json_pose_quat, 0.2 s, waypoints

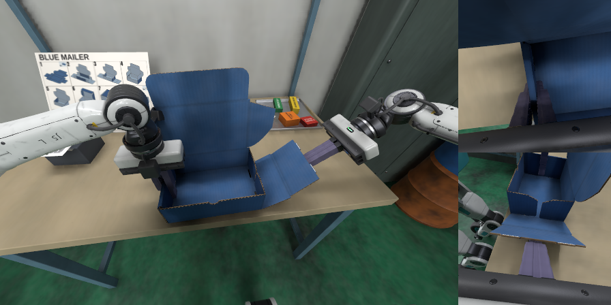R 427 -235 72, -2 76 -64, 100 2 0, 0. L 420 120 24, 0 -2 -100, 2 -100 2, 9. Base. Head -7 44. Camera 151 -11 416, 72 -9 -69, -13 -99 0
{"right": {"position": [0.427, -0.235, 0.072], "rotation": [0.303, -0.634, -0.648, -0.293], "gripper": 0.000}, "left": {"position": [0.420, 0.120, 0.024], "rotation": [0.009, 1.000, 0.010, 0.000], "gripper": 0.009}, "base": [0.000, 0.000, 0.000], "head": [-0.126, 0.762]}

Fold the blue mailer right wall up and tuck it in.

{"right": {"position": [0.426, -0.207, 0.080], "rotation": [0.304, -0.633, -0.648, -0.295]}, "left": {"position": [0.420, 0.119, 0.022], "rotation": [0.000, 1.000, 0.010, -0.002], "gripper": 0.000}}
